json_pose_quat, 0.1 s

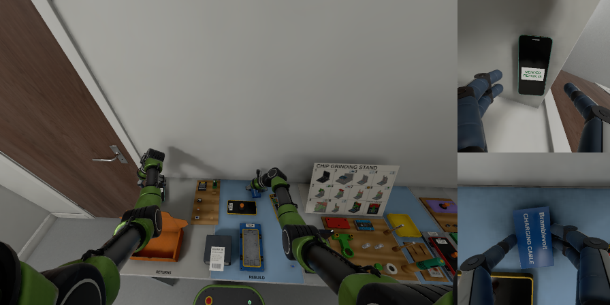R 655 -145 23, 27 3 -96, 9 -100 0, 48, tips 0 -32 146, 12 32 147, -12 33 147. L 619 437 100, 0 0 -100, -28 96 0, 92, tips 0 55 146, 12 -54 147, -12 -54 147. Base. Camera 115 3 942, 67 2 -74, 3 -100 0
{"right": {"position": [0.655, -0.145, 0.023], "rotation": [0.007, -0.989, -0.045, -0.138], "gripper": 0.048, "thumb": [0.000, -0.032, 0.146], "index": [0.012, 0.032, 0.147], "middle": [-0.012, 0.033, 0.147]}, "left": {"position": [0.619, 0.437, 0.100], "rotation": [0.001, -0.139, 0.990, 0.000], "gripper": 0.092, "thumb": [0.000, 0.055, 0.146], "index": [0.012, -0.054, 0.147], "middle": [-0.012, -0.054, 0.147]}, "base": [0.000, 0.000, 0.000]}

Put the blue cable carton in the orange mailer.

{"right": {"position": [0.655, -0.145, 0.024], "gripper": 0.033, "thumb": [0.000, -0.025, 0.144], "index": [0.012, 0.026, 0.146], "middle": [-0.012, 0.027, 0.146]}, "left": {"rotation": [0.001, -0.140, 0.990, -0.001], "thumb": [0.000, 0.055, 0.145], "index": [0.012, -0.053, 0.146], "middle": [-0.012, -0.053, 0.146]}}
